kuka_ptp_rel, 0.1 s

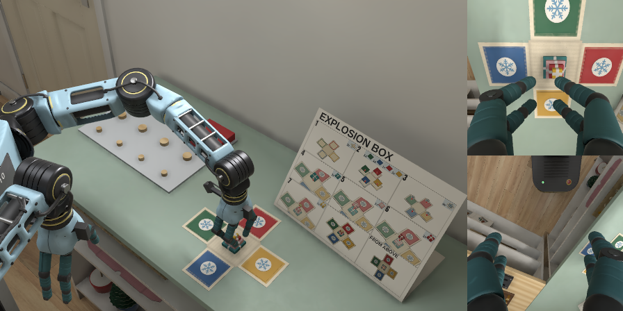R joints 128 40 -91 117 126 -98 -11, 333 -103 294, 0 0 -100, 0 100 0, 112, tips 19 -66 131, 19 66 131, -19 66 131, -19 -66 131. L joints 102 29 -115 68 -73 77 95, 583 195 80, 1 0 -100, 50 87 0, 24, tips 18 20 131, 19 -20 131, -19 -20 131, -19 19 131. Torso joints 632. Base. Camera 738 -625 1121, -14 72 -68, 98 19 0

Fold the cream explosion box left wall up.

L: GRIP(23.6)
